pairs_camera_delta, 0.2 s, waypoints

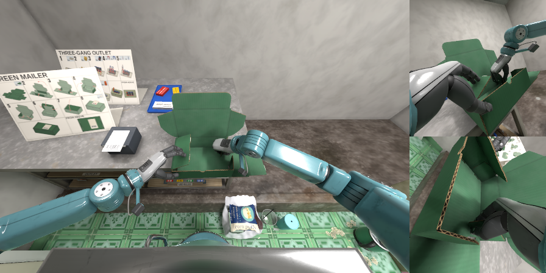R 79 72 620, 14 38 91, -89 -36 29, 0, tips 14 39 124, 20 51 125, 4 52 125. L -97 105 508, 64 21 74, -31 95 0, 65, tips 16 -8 125, 21 -87 126, 4 -90 125. Base. Head 0 50. Camera 1392, 0 -64 -77

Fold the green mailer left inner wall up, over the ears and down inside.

R: position x=+2 y=+9 z=+8 rotation rx=-1.1 ry=+0.4 rz=-0.3 thumb thumb_x=+5 thumb_y=+31 thumb_z=-15 index index_x=-1 index_y=-19 index_z=-10 middle middle_x=+1 middle_y=-10 middle_z=-5 | L: position x=+1 y=+4 z=+8 rotation rx=-3.0 ry=-6.7 rz=+4.6 grip=-16 thumb thumb_x=+0 thumb_y=-11 thumb_z=+0 index index_x=+0 index_y=+4 index_z=+0 middle middle_x=+0 middle_y=+6 middle_z=-1 | base forward=+0 left=+0 turn_left=+0.0
